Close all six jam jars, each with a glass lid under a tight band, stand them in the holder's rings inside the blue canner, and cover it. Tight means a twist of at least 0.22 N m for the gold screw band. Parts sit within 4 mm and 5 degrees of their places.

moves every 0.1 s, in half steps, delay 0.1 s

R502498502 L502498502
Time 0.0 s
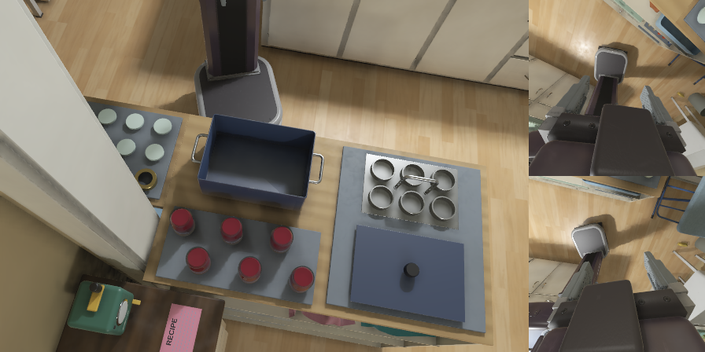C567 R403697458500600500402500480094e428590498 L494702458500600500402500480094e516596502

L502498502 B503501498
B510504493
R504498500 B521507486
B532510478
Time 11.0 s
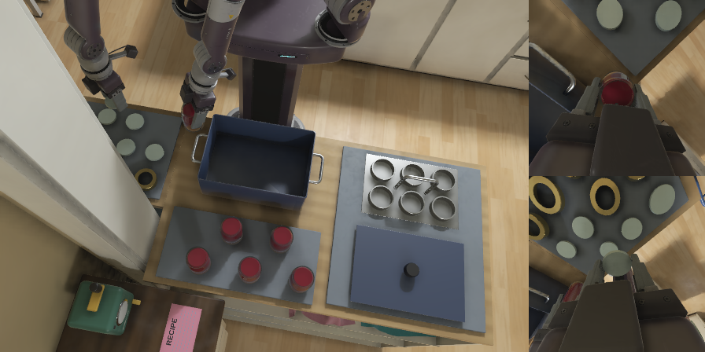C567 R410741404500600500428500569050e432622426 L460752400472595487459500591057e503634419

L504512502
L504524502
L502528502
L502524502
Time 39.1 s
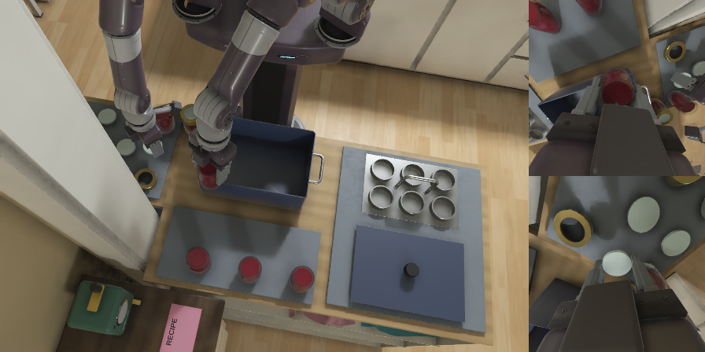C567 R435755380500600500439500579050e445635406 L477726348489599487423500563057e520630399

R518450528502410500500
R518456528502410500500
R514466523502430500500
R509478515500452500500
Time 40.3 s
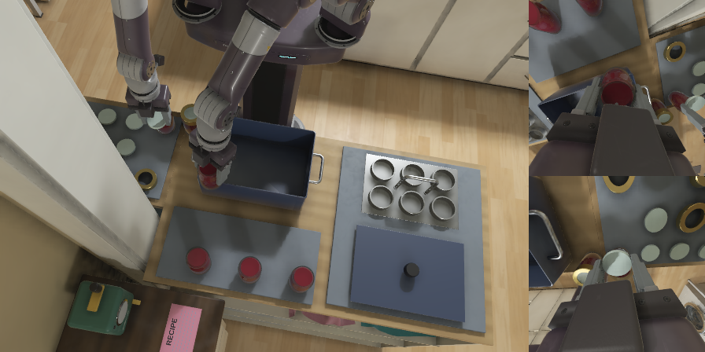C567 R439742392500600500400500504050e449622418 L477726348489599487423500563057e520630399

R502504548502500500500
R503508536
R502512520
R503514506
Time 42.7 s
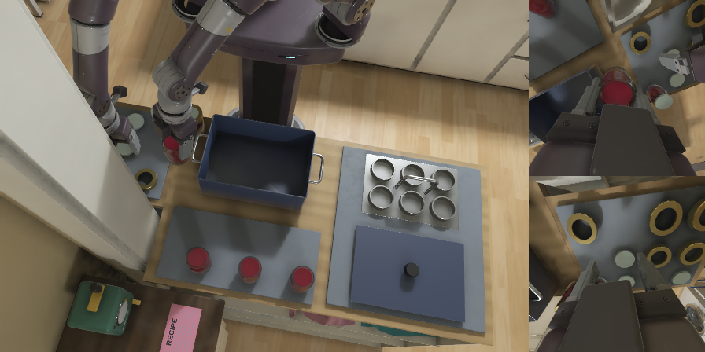C567 R414750371501600502400501510072e436635407 L453727366488599488431501573057e509633407

R402534470498506504500 L420550564502512502500
R417528479 L433570553502510502500
R441518487 L459574535500506502500
R464510493498502502500 L482566519500504504500
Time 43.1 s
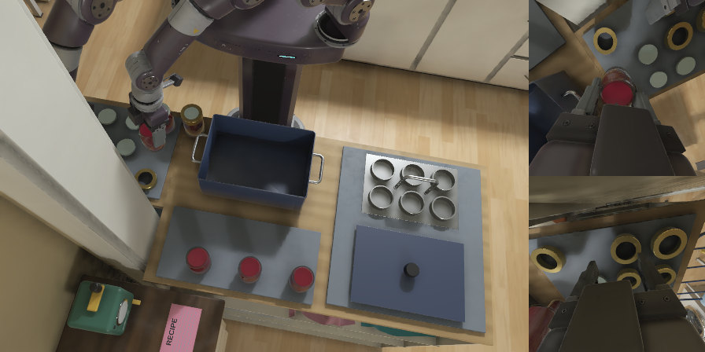C567 R393757365501600501401501513072e423649403 L437740379488599489438501578057e497643412

R484502499 L497550510
L504530504
L504512500
hold
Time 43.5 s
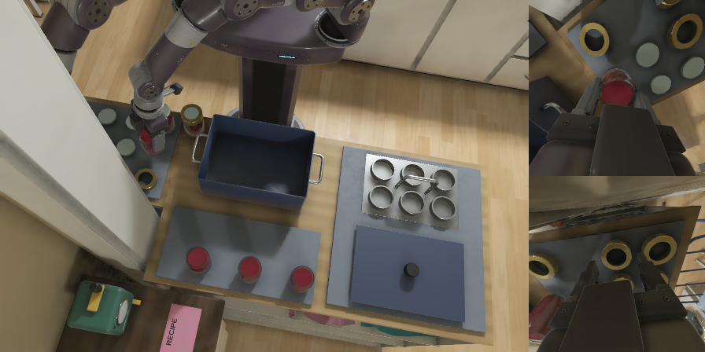C567 R390758365500600500401500513072e420653403 L435750380486598490439500579057e493651411

hold
L502496502
R502498502 L502498502
L502510502
R502500500 L504524502
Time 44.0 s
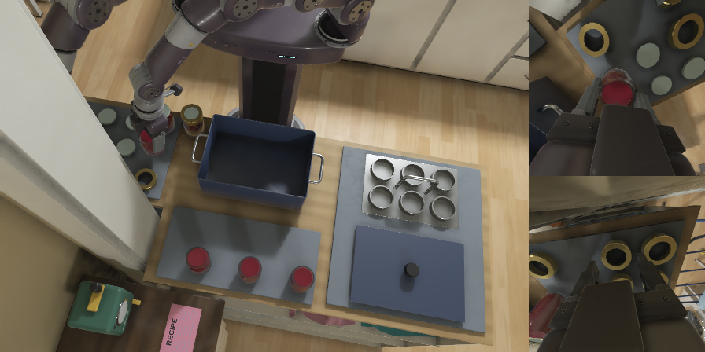C567 R389758365500600500401500513072e420653403 L435750380486598490439500579057e493652411

R502510500 L504528502
R502522500 L504524500
R502530500 L502516502
R502532500 L502508502
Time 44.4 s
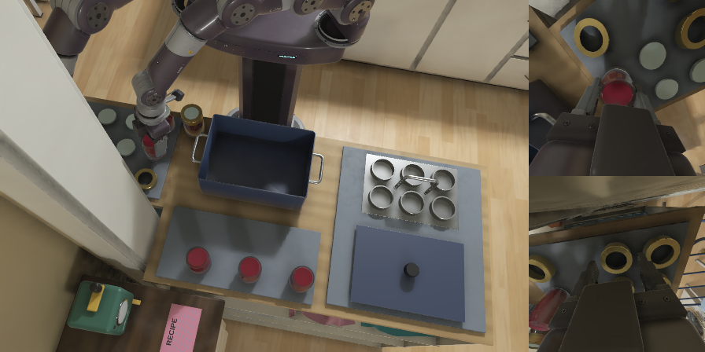C567 R389762364500600500401500513072e420655403 L435757380486598490439500579057e492656410

R504522502 L504502502
R504510502500500500478 L504502502500500500521
hold
hold
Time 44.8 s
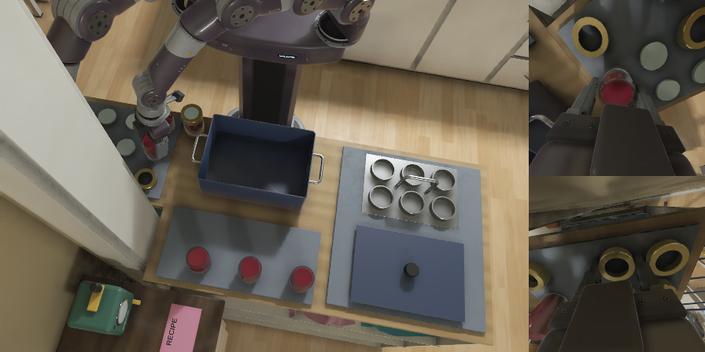C567 R390766364501600501401500513059e419659401 L435758380486599490439500579078e491657410

hold
L502494502
L502478502
R502494502 L504458500
R502480502 L510428495500498500500
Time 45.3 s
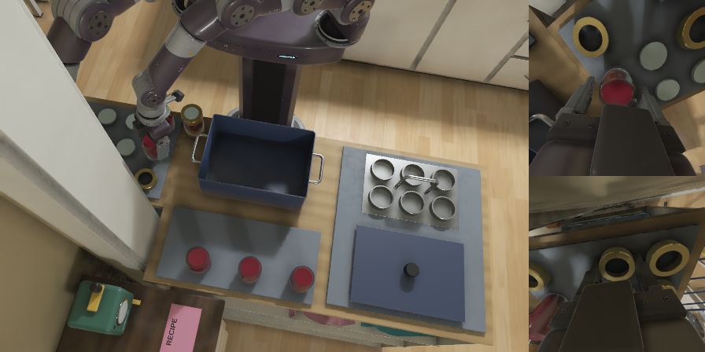C567 R389766364500600501401500513059e419659402 L435755380486598490439500579078e492654411

R504458504500496502500 L523404486498496500500
R510432519500478500500 L549406468498492502500
R521414536500456500500 L574424452498488504503
R533422559500428500500 L596454438496484504500
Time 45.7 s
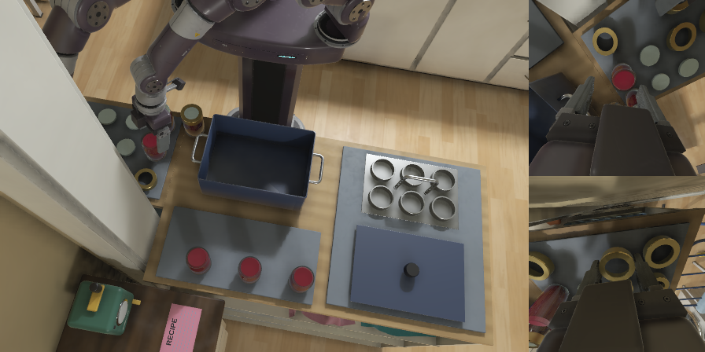C567 R390758366500600500400500507059e421652404 L440739376485598488436500577078e498642411

R542442578502404500500 L604482428496482504500
R547464582502394498500 L603500422496482504500
R552478577502392498500 L599510416494480503500
R561482567502392498500 L592514409494480503500
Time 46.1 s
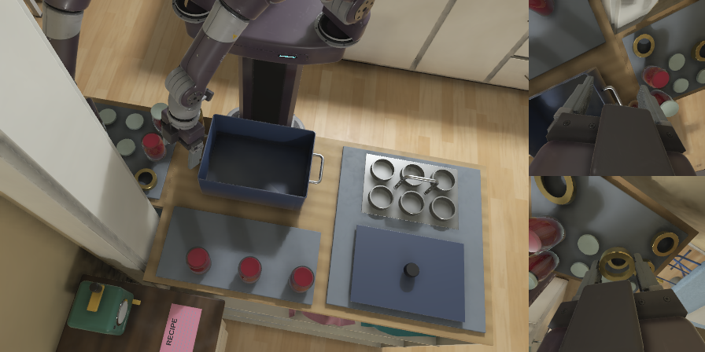C567 R398746380499600499417499445059e426635414 L460733361483597484427499569081e511633405

R569482558502394500500 L586514403494480503503
R576484549502392500500 L583514397494480503500
R581484541502394498500e539466515 L577512394492482501500
R585482537502390498500 L571512390492480501500
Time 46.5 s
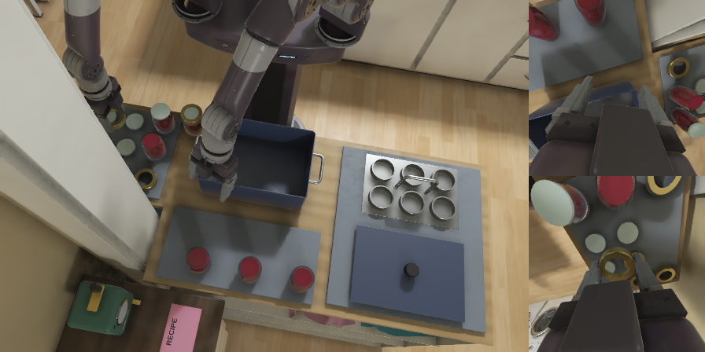C567 R412742392499600499482499402059e434626420 L478737340483596478418499557084e520636394

R588484533500392498500 L568514387492480503500
R584486527500402498500 L563514389492482503500
R576486522500412498500 L561512389492482503503
R557490515500436498500 L550510406492484501500
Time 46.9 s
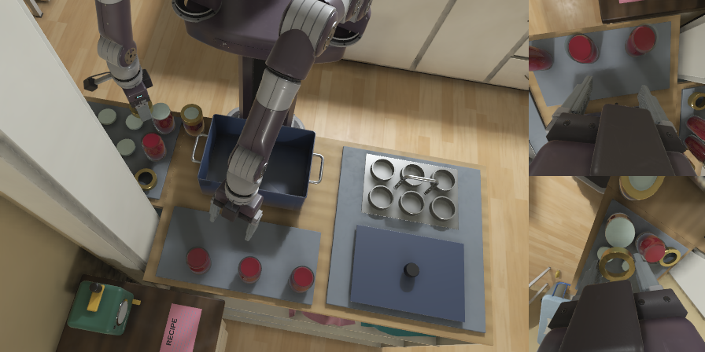C567 R430739399499600500557500418059e445619424 L491740315484595471411499545084e527645382

R539494509502458498500 L541508423492486501500
R520496506502478498500 L529506444494490501500
L517504463496494500500
L510500481496496500500
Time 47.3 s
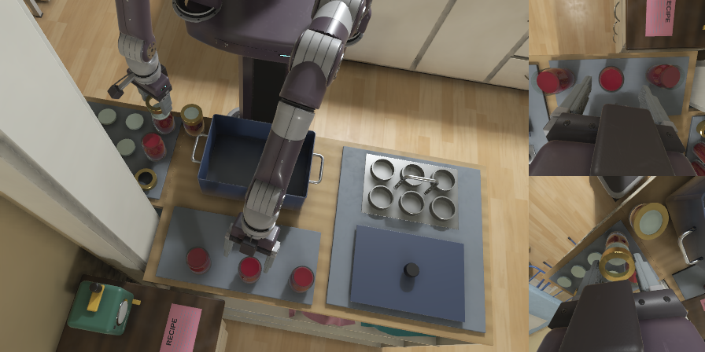C567 R439738400500600500581500442059e450617425 L500742298486593467407499537087e531656375

hold
hold
hold
R502514502
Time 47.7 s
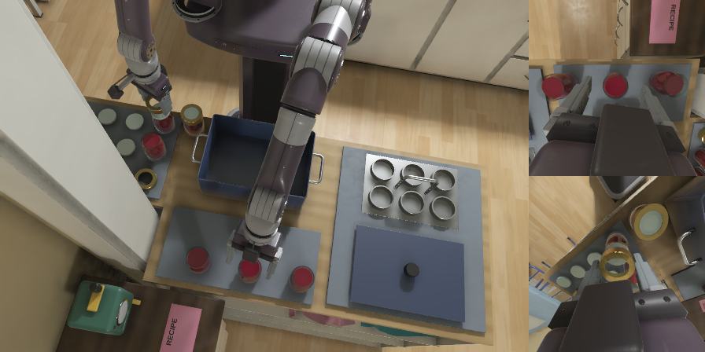C567 R439738400500600500582500442059e450617425 L501742295487593465406500535087e531658374

R502528502
R502528502
R502520502
R502514502
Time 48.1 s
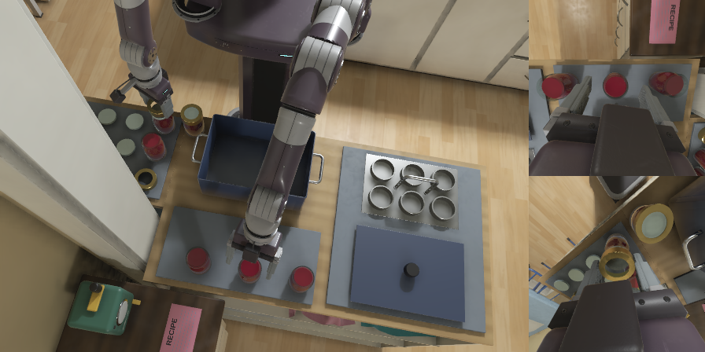C567 R439743400500600501582500442059e448621422 L501742295487593465406500535087e531658374

R502512502498500500500
hold
hold
R502498502
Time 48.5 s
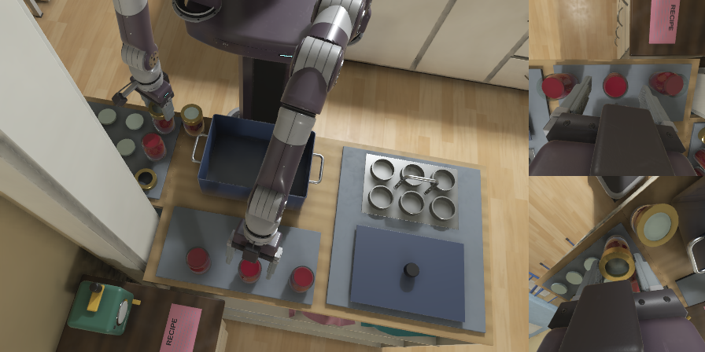C567 R439746400500600500582500442059e447623420 L501742295487593465406500535087e531658374

hold
R502500502 L502500502
R502506502 L502512502
R502512502500508500500 L502528504
R502510502500550500500 L500544504
R502510502500594500500 L500552502
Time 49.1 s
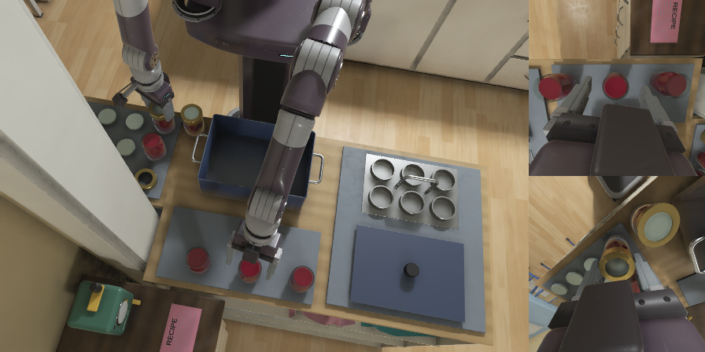C567 R439747400500600500580500440059e447623419 L501745296487593465406500535087e531660373

R502506502500614498500 L500548502
R502504502500620500500 L502538502
R502504502500620500500 L502522502
R504504502500620500500 L502510502500500500463
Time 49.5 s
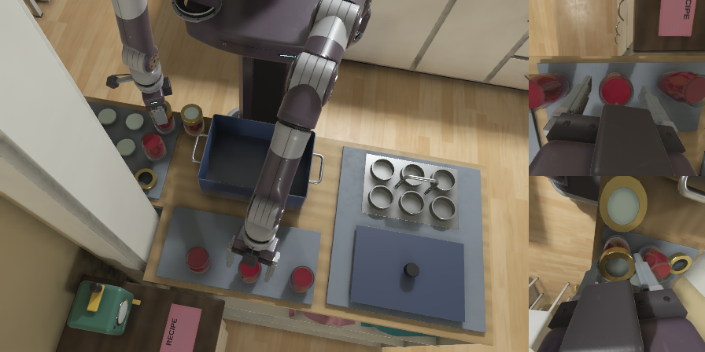C567 R439747400500600500515500401059e447624418 L501756296487593465406500535087e530667372

R504504502500622500500
R502504500502620500500
R502504500502618500500
R502504500500618500500
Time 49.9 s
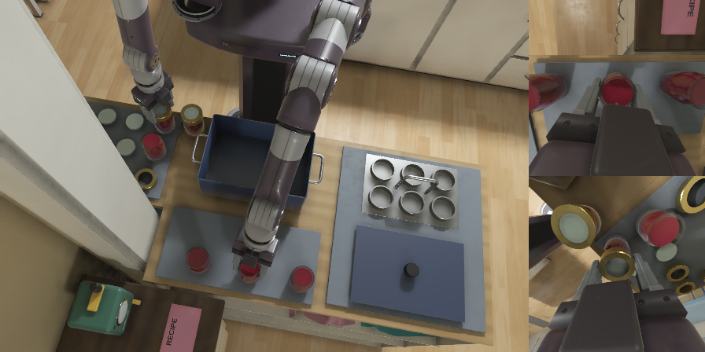C567 R439748400500600500431500427059e447624418 L501757296487593465406500535056e530669371

R502504500500622500500 L502498502498500500492
R500504500500622500500
R500504500500618500500
R500504500500620500500 L500496502
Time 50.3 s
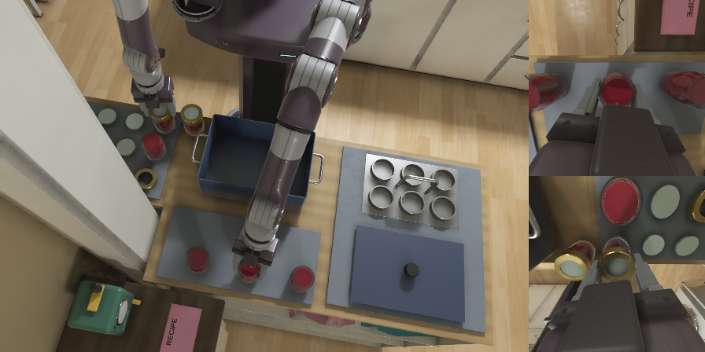C567 R439748400500600501400500507059e447624418 L501757296487593464406500535056e530668371

R500504502500622502500 L498482504
R500504502500620502500 L491464513500502500500
R498504502498618500500 L471448538500508500500
R498504502498620500500 L451438562500512500500
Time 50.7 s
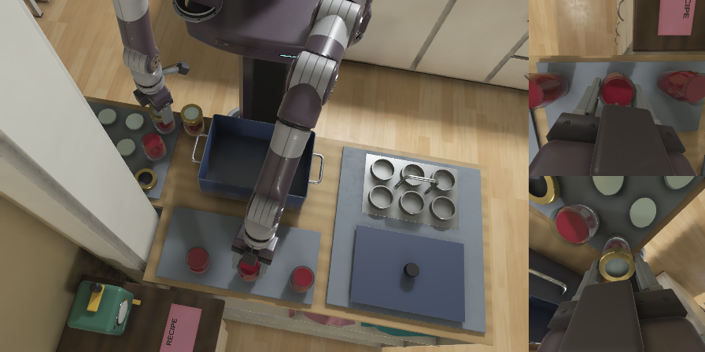C567 R439748400500600501453499588059e446624418 L499753298486593465407500536056e529661374

R498504502500622500500 L437434581500516500500
R498504504500622502500 L432438591502518500500
R500504504500620502500 L436440597502518500500
R500504504500618500500 L444442598502518500500
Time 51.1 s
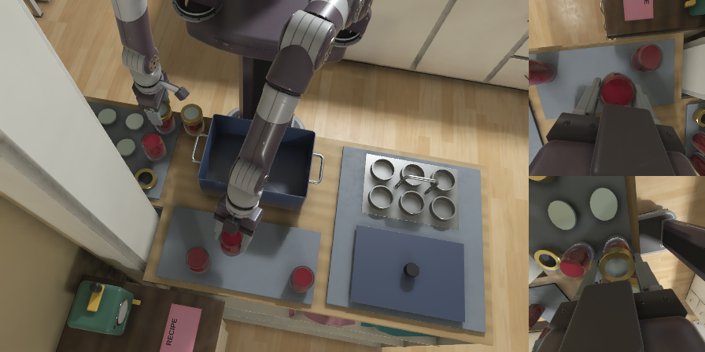C567 R439748400501600500530500595059e446624417 L488742313483592466411500546056e525648382

R500504504500620500500 L453442604502518500500
R500504504500612500510 L467440612502518500500
R501504506500570502500 L482440615502520500500
R502502504500518502500 L492444616502520500500
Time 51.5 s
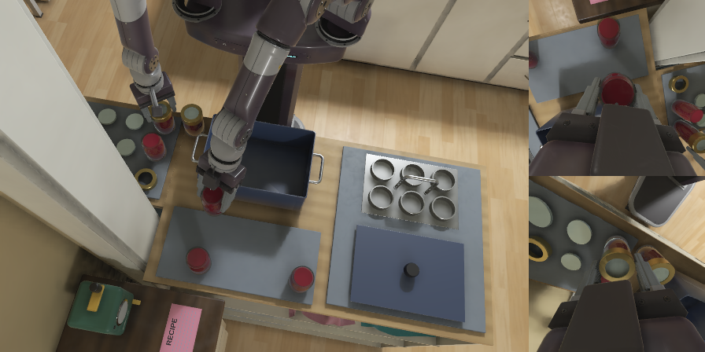C567 R439749400501600500592499539069e446624417 L478730335478592469418500557056e523632396

R504498502500454500500 L502450617502518500500
R502494500500406500500 L509462613502518498500
R502494500500384500500 L510490597502516498500
R502494502500382500500 L508520573502510500500
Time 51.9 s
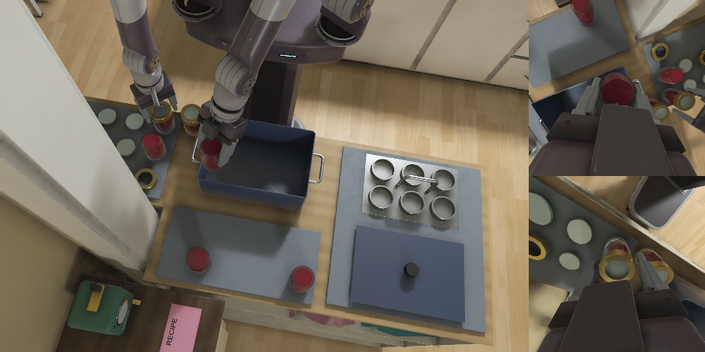C567 R439749400500600500580500560069e446625416 L478719359475593472427500568056e528618412

R502490500500380500500 L504530543502506500500
R502486500500382500500 L503526516
R502482500500382500500e506490519 L501514506
R502480502500382500500
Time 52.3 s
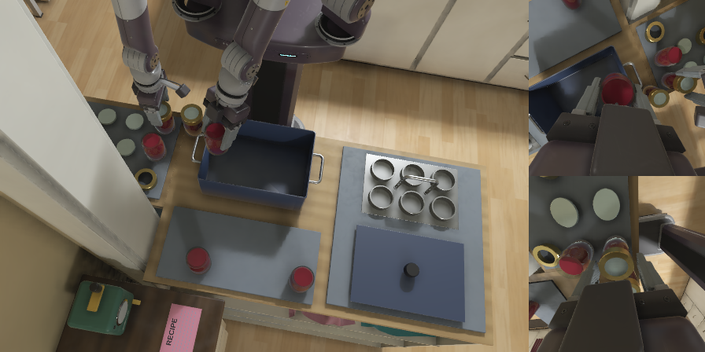C567 R439747400500600500502500600069e447623417 L480725369474593474430500572056e527618415

R502480502500382500500
R502482502500382498500
R502490502500380498500
R502498502500382500470
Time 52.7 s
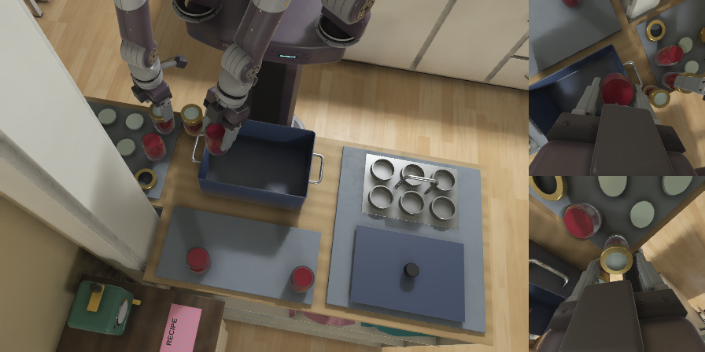C567 R439743400500600500423500564069e448621421 L480725370474593474430500572056e527619415

R502500502500382502500
R502498502500382500500
R502498502500384500500
R502498502500382500500
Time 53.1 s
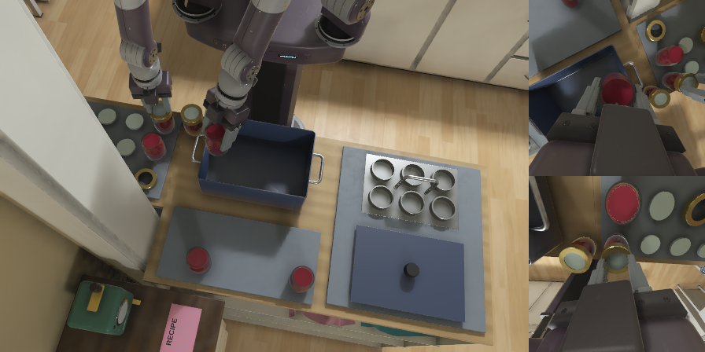C567 R439743400500600500402500480039e448620422 L480726369474593474430500572056e527619415

R502498502500380500500
R502498502500380500500
R502500502500382500500
R502502502498390500500
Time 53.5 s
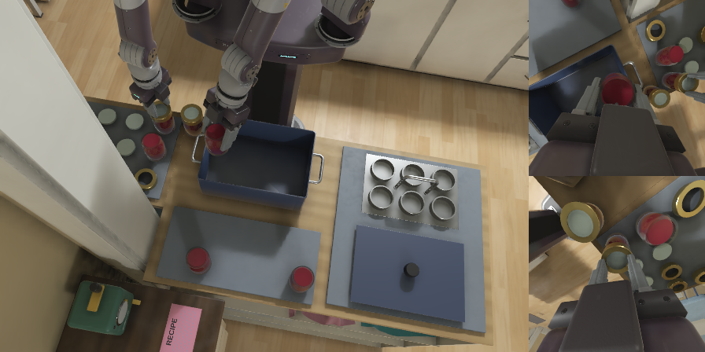C567 R439743400500600500454500411039e448621422 L480726369474593474430500572056e527619415

R502502502498432500500
hold
R502498500500496502500
hold
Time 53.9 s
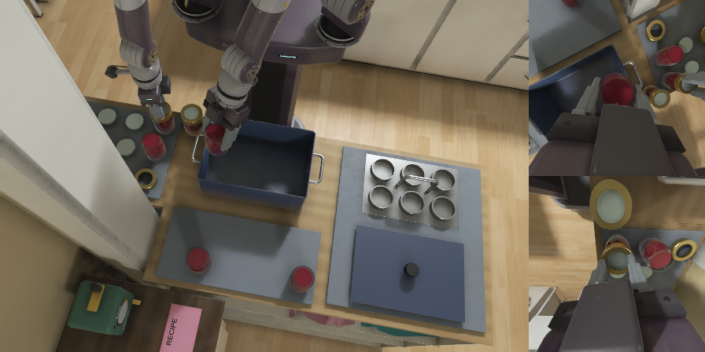C567 R439743400500600500506500400039e448621421 L480726369474593474430500572056e527619415

hold
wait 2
R502500502
R502504502500508500500
R502504502500550500500
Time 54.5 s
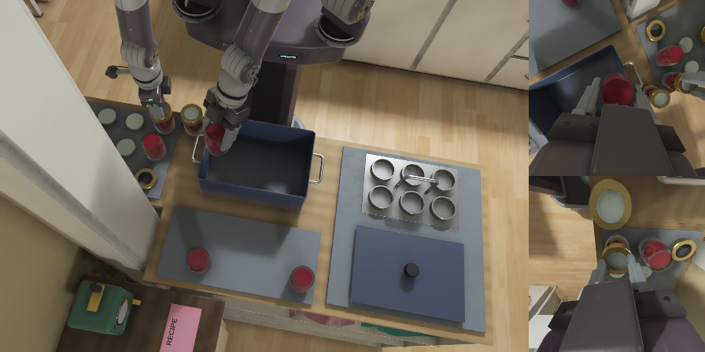C567 R439744400500600500506500400039e448621421 L480726369474593474430500572056e527619415

R502502502500596500500
R500504502500618500500
R500504502500620500500
R500504502500620500500
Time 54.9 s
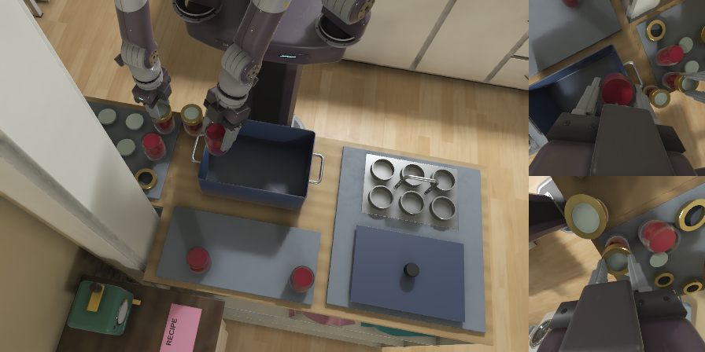C567 R439744400500600500450500414039e448621421 L480726369474593474430500572056e527619415

R500504502500620500500
R500504502500620500500
R502504502502618500500
R502504502502622500500
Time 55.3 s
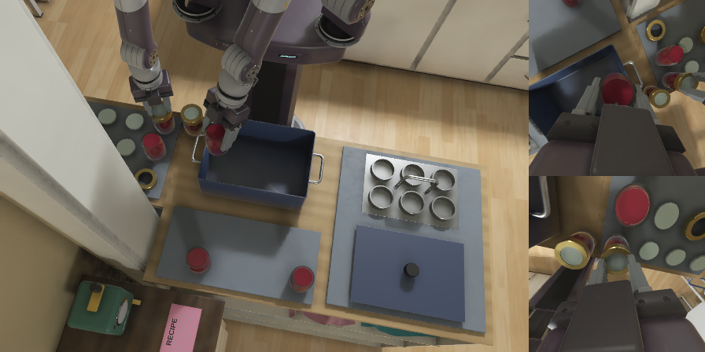C567 R439744400500600500401500485039e448622421 L480726369474593474430500572056e527619415

R502504502500620500500
R502504502500620500500
R502504502500622500500
R502506502500622500500
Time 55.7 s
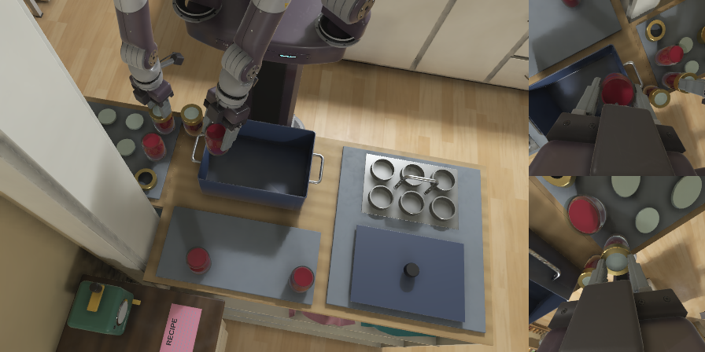C567 R439744400500600500426500567039e448622420 L480726369474593474430500572056e527619415

R500510502500620500500
R500512504500618500500
R500514504500622500500
R500516504502620500500
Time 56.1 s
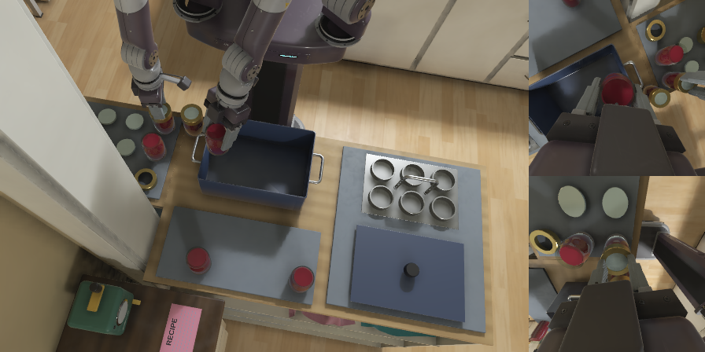C567 R439745400500600500507500600039e448622420 L480725370473593474430500572056e527619415

R500518504502618500500
R500520504500620500500
R500520504500620500500
R500520504502620500500
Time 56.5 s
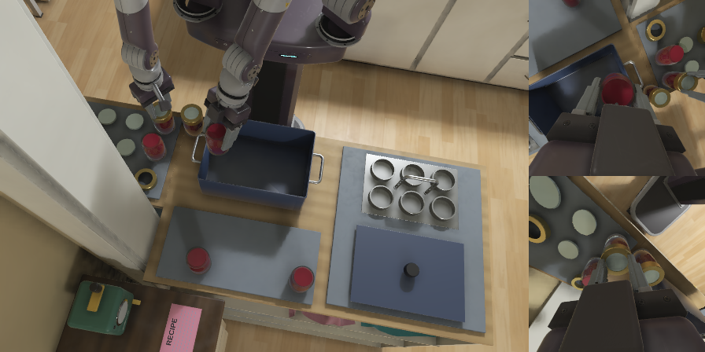C567 R439745400500600499582500557039e448622420 L480726370473593474430500572056e527619415

R500518504502612500500
R500518506500574500500
R500518506500532500500
hold
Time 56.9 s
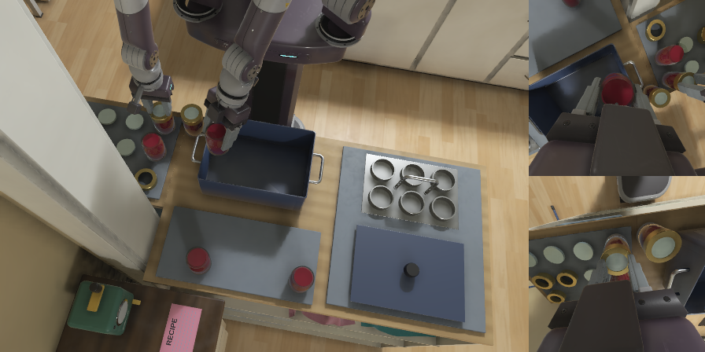C567 R439745400500600499599500485039e448622420 L480726370473593474430500572056e527619415

hold
hold
R502522504502506500500
R501524506502508500500
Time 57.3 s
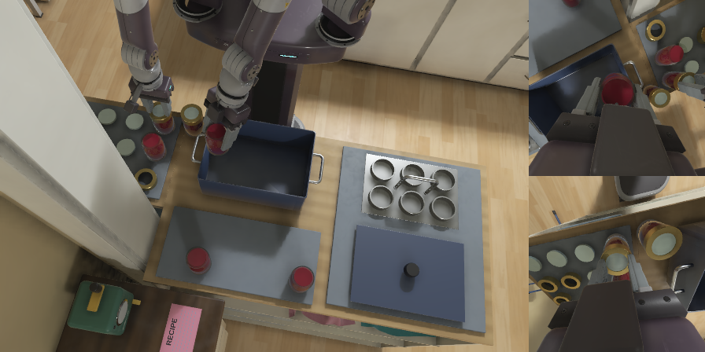C567 R439745400500600499598500482039e447622420 L480726370473593474430500572056e527619415

R501526506500508498500
hold
hold
hold
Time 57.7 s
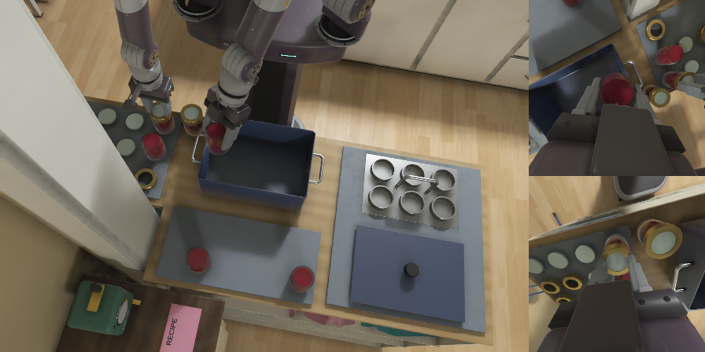C567 R439745400500600499598500478039e447622420 L480725370473593474430500572056e527619415

R502508504
R500492504502496498505
R488478505502464500500
R475468506500432500507
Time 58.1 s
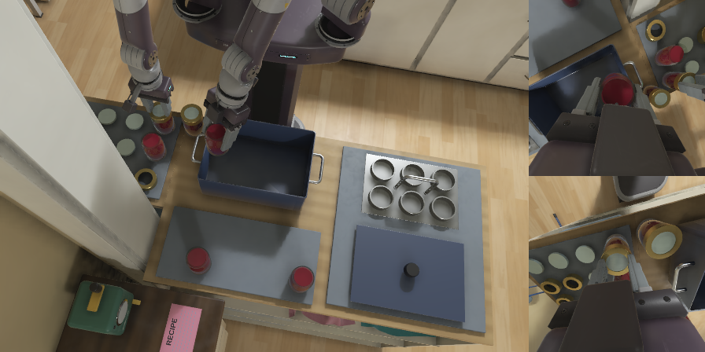C567 R439745400500600500598500479043e448622421 L479726369474593474430500572056e527619415

R469476507498410500500 L504496504498500502500
R465488507498402500505
R461496505500398500500
R461500505502396500506
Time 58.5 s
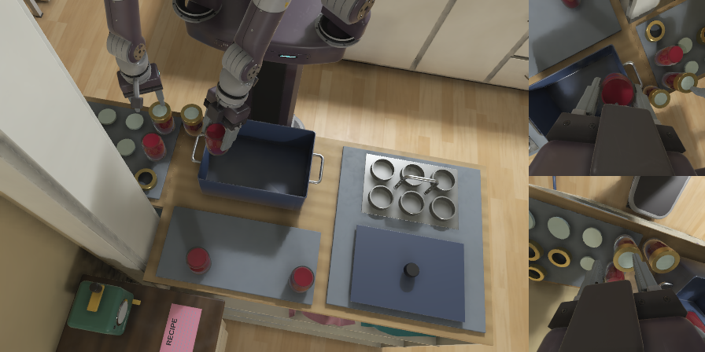C567 R432740401501600499592500540055e445619425 L480726370473593474430500572056e527619415

R461506505500398502500
R463512507500396502506
R463528507500398500500
R467548507500406500500
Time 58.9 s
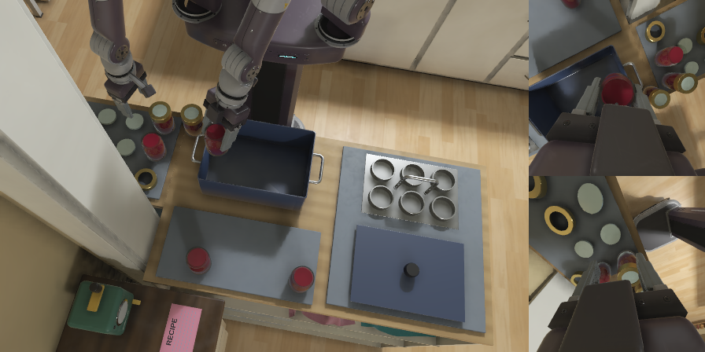C567 R423741402500600500537500593067e440621425 L479726369473593474430500572056e527619415

R475562506500428502500
R486564505500458502500
R496550504498480502500
R502532502498492502500
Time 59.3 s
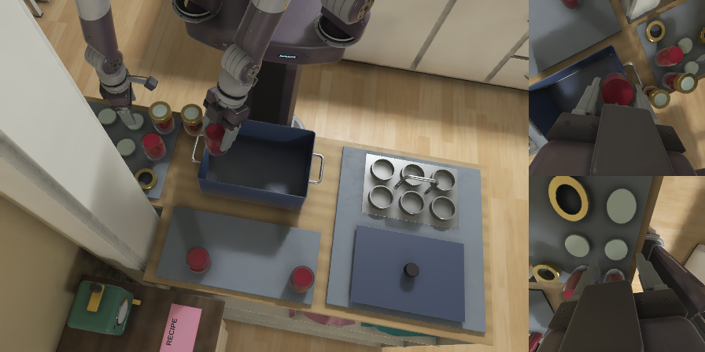C567 R417754403501600501484499599067e431631419 L479726369473593474430500572056e527619415

R504514502
hold
hold
hold
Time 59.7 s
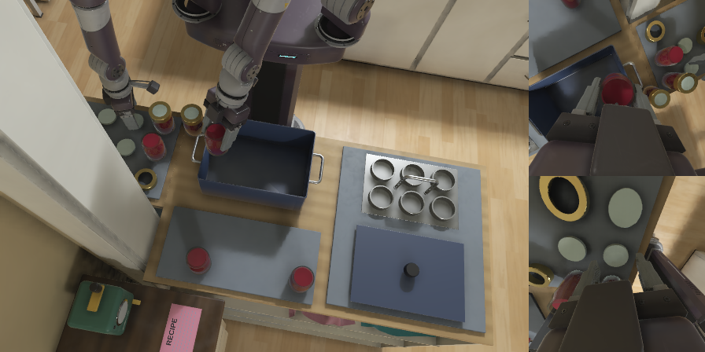C567 R417758403500600500481500598067e429634417 L480726369473593474430500572056e527619415

R504508500
R504520500
R504528500
R504532502
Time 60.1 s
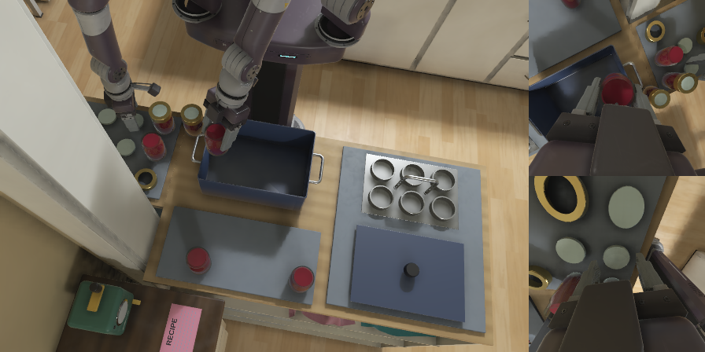C567 R417761403500600500481500598067e428636416 L479726369473593474430500572056e527619415

R504522502
R502510502500500500478
hold
hold
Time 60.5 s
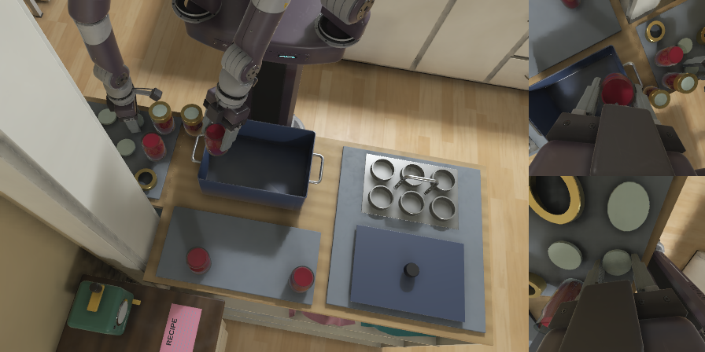C567 R417766403500600500481500598051e426641413 L479726369473593474430500572056e527619415

hold
R502500502500500500494
hold
R502496502
R502480500500502500500
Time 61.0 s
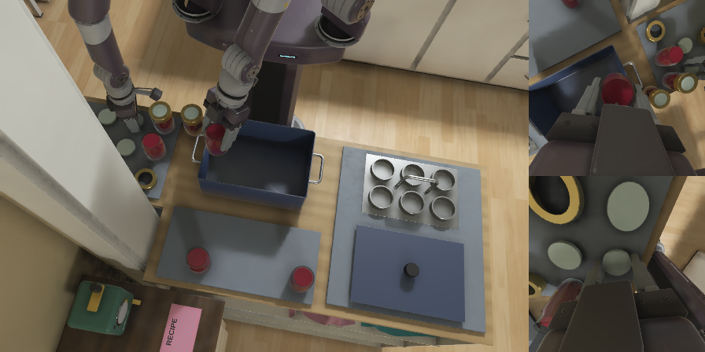C567 R417766403500600500481500598050e426641413 L479726369473593474430500572056e527619415

R504456494500510500500
R512430477500534500500
R520412457500558500500
R523416446500572500500
